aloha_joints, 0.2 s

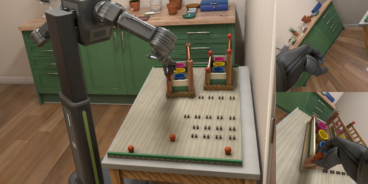R joints 45 67 -90 123 16 -42 64, 389 -203 154, -1 4 -100, 93 38 0, 20, tips 13 23 104, 20 55 105, 4 56 105, -8 36 47, -18 35 43. L joints -52 26 53 132 45 -65 12, 240 495 248, -1 3 -100, -90 -43 -1, 16, tips 12 -25 105, 20 -53 106, 5 -54 105, -8 -34 56, -18 -33 50. Torso joints 865. Base. Camera -662 -1671 910, 45 79 -43, 84 -54 -10
[-0.899, 0.457, 0.931, 2.306, 0.780, -1.130, 0.211, 0.19, 0.012, -0.025, 0.105, 0.020, -0.053, 0.106, 0.005, -0.054, 0.105, -0.008, -0.034, 0.056, -0.018, -0.033, 0.050, 0.784, 1.177, -1.566, 2.150, 0.272, -0.728, 1.117, 0.25, 0.013, 0.023, 0.104, 0.020, 0.055, 0.105, 0.004, 0.056, 0.105, -0.008, 0.036, 0.047, -0.018, 0.035, 0.043, 0.865, 0.000, 0.000, 0.000]

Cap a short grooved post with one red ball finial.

[-0.898, 0.458, 0.930, 2.307, 0.778, -1.131, 0.213, 0.19, 0.012, -0.025, 0.105, 0.020, -0.053, 0.106, 0.004, -0.054, 0.105, -0.008, -0.034, 0.055, -0.018, -0.033, 0.050, 0.771, 1.165, -1.566, 2.129, 0.258, -0.717, 1.123, 0.06, 0.015, 0.044, 0.097, 0.019, 0.045, 0.101, 0.004, 0.046, 0.102, -0.008, 0.035, 0.048, -0.018, 0.035, 0.043, 0.864, 0.000, 0.000, 0.000]
